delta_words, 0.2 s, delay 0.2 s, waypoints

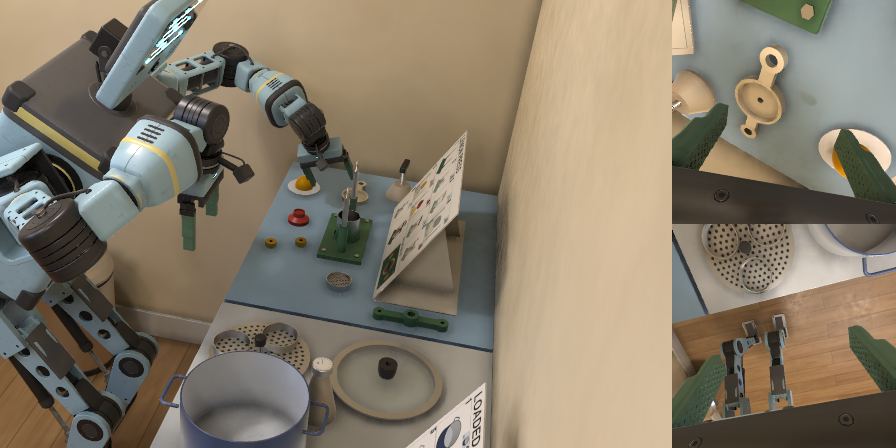R -167 803 1246, 0 100 0, -19 0 -98, 110. L 88 1046 1905, 37 88 29, -93 35 13, 96. Base. Camera 1132, 5 53 85, 100 -9 0

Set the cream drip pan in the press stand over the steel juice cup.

R left 1 up 1 L right 30 down 10 away 30 tipnear 12 ccw 18 tipleft 9 B500500500
